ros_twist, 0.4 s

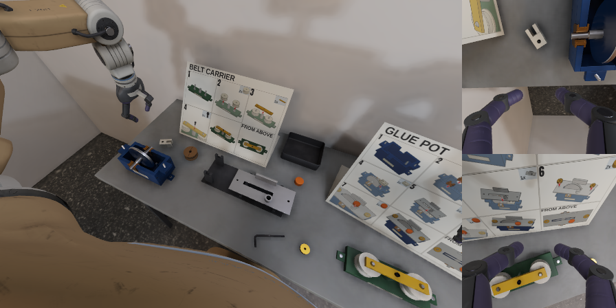R 350 -426 1018, 32 -14 -94, -41 -91 0, 39, tips 0 -28 146, 0 28 146. L 427 531 1013, 11 21 -97, -99 10 -9, 42, tips 0 30 146, 0 -29 147. Base. Head 23 53. Camera 85 34 1442, 56 23 -80, 39 -92 0

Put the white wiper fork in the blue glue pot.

right_twist: {linear: {x: -0.001, y: -0.005, z: -0.002}, angular: {x: 0.01, y: 0.00, z: 0.00}}
right_gripper: {position: 0.040}
right_thumb: {thumb_x: 0.000, thumb_y: 0.000, thumb_z: 0.000}
right_index: {index_x: 0.000, index_y: 0.000, index_z: 0.000}
left_twist: {linear: {x: 0.000, y: -0.005, z: 0.004}, angular: {x: 0.01, y: 0.00, z: 0.00}}
left_gripper: {position: 0.042}
left_thumb: {thumb_x: 0.000, thumb_y: 0.000, thumb_z: 0.000}
left_index: {index_x: 0.000, index_y: 0.000, index_z: 0.000}
cmd_vel: {linear: {x: 0.018, y: 0.090}, angular: {z: -0.138}}
head: {pan: 0.00, tilt: 0.00}
